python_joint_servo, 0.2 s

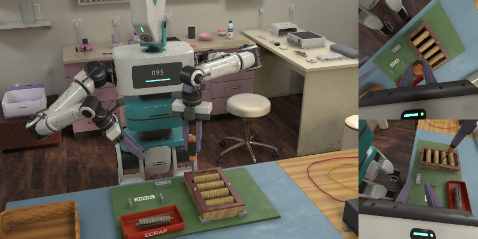R joints 43 50 -34 121 -84 87 -35, 380 -115 167, -2 61 -79, 100 3 0, 43. L joints 110 17 -99 81 109 -90 34, 491 56 226, 0 0 -100, 48 88 0, 29. Torso joints 372. Base. Camera 1748 -248 927, -89 18 -42, 21 98 -3
right.servo_j([0.756, 0.880, -0.586, 2.107, -1.468, 1.517, -0.605])
right.gripper.move(0.043)
left.servo_j([1.921, 0.298, -1.731, 1.413, 1.909, -1.571, 0.593])
left.gripper.move(0.029)
torso.move(0.372)
base.move(0.000, 0.000, 0.000)

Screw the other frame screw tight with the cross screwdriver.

right.servo_j([0.753, 0.881, -0.586, 2.108, -1.470, 1.514, -0.607])
left.servo_j([1.952, 0.293, -1.780, 1.415, 1.945, -1.538, 1.028])
left.gripper.move(0.000)
torso.move(0.373)
